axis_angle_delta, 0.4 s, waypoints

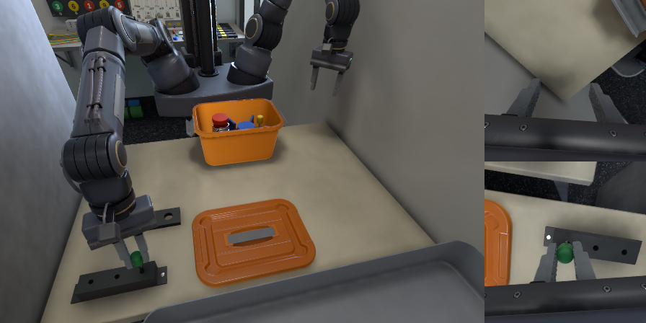R 713 -317 91, 20 2 -98, 14 -99 0, 20. L 360 301 207, 0 0 -100, -81 -59 0, 65. Base. Camera 1025 -209 557, -73 25 -64, 32 95 1

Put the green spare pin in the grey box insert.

right position: -0.6 0.9 4.8; rotation: 0.97 -0.14 0.18 0.5; gripper: 0.0
base: 0.0 0.0 0.0
